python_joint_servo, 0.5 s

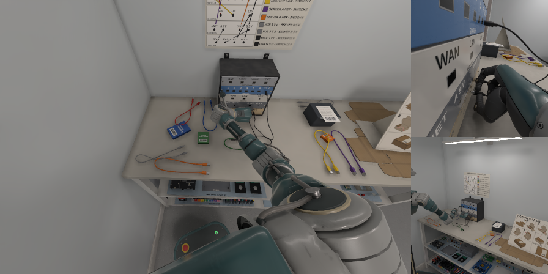R joints 30 28 -26 68 -29 -99 133, 575 -462 25, 35 -53 -78, -47 -81 34, 0, tips 15 36 107, 25 54 108, 7 45 63, -10 43 57, -22 42 52. Torso joints 722. Base. Camera 120 -31 632, 53 -21 -82, -37 -93 0
arm.servo_j([0.519, 0.485, -0.459, 1.179, -0.512, -1.726, 2.315])
arm.gripper.move(0.000)
arm.move_thumb(0.015, 0.036, 0.107)
arm.move_index(0.025, 0.054, 0.108)
arm.move_middle(0.007, 0.045, 0.063)
arm.move_ring(-0.010, 0.043, 0.057)
arm.move_little(-0.022, 0.042, 0.052)
torso.move(0.722)
base.move(0.000, 0.000, 0.000)

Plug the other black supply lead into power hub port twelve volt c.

arm.servo_j([0.532, 0.478, -0.452, 1.161, -0.509, -1.726, 2.318])
arm.move_thumb(0.021, 0.052, 0.097)
arm.move_index(0.023, 0.039, 0.097)
arm.move_ring(-0.010, 0.043, 0.056)
arm.move_little(-0.021, 0.042, 0.052)
